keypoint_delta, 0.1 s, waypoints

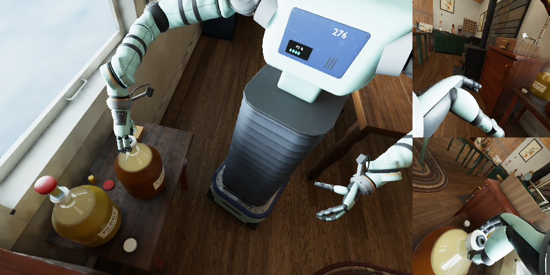R -207 565 369, -3 100 1, -1 1 -100, 37, tips 11 14 104, 18 63 105, 4 63 105. L 382 638 227, -83 53 19, 20 -3 98, 81, tips 13 10 103, 18 -89 104, 3 -89 105. Base. Camera 1485, 4 82 57, 100 -5 0

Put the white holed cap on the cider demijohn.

R498501498533500475472499530t504523495i499485497m500492498 L500500500499500500499500500 B500500500
